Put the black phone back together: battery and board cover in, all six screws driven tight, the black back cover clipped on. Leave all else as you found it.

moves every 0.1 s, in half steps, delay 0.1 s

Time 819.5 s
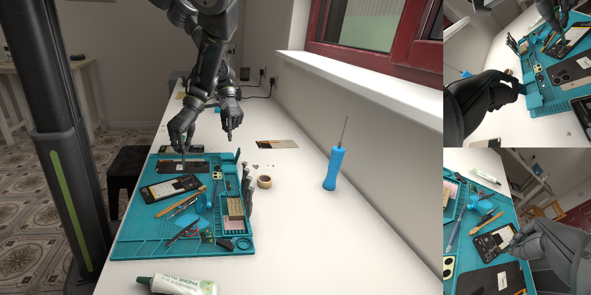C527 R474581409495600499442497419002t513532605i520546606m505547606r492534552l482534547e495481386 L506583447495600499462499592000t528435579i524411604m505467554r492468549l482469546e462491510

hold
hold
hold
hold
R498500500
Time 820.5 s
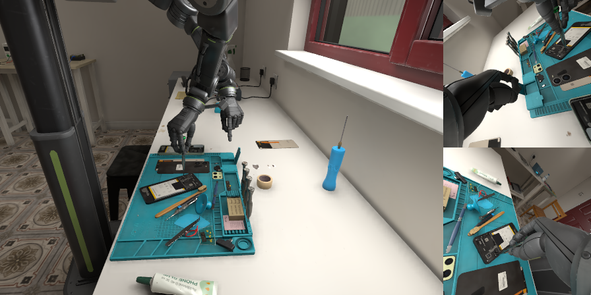C527 R474581409495600499442497419002t513532605i520546605m505547606r492534552l482534547e495481386 L506583447495600499462499592000t528435579i524411604m505467554r492468549l482469546e462491510

R498502500500530500500
R496502497500542500500
R496502497500558500500
R499502496500570500500
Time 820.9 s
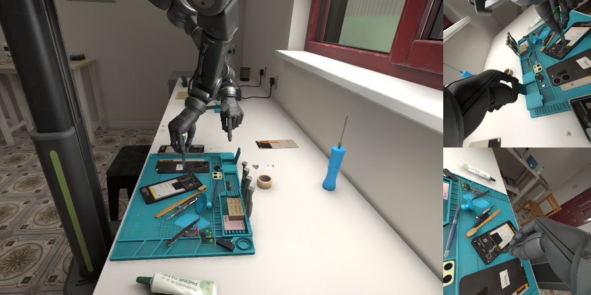C527 R474581409495600500429497429002t512532605i520546605m505547606r492534552l482534547e493481381 L505583447495600499462499592000t528435579i524411604m505467554r492468549l482469546e462491510

R499502496500580498500
R499502496500588500500
R497502495500590500500
R499502496500590500500
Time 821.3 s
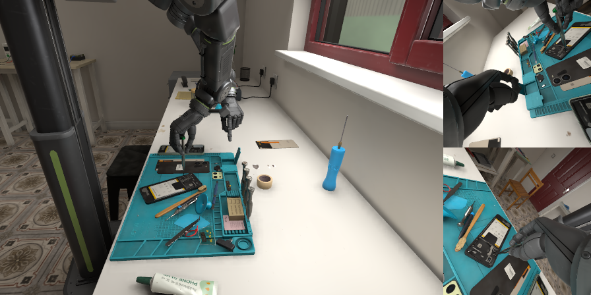C527 R474581409496600502406497466002t512532605i520546605m505547606r492534552l482534547e490481372 L505583447495600499462499592000t528435579i524411604m505467554r492468549l482469546e462491510

R497502495500590500500
R496500497500588500500
R494500497500586500500
R494500497500586500500
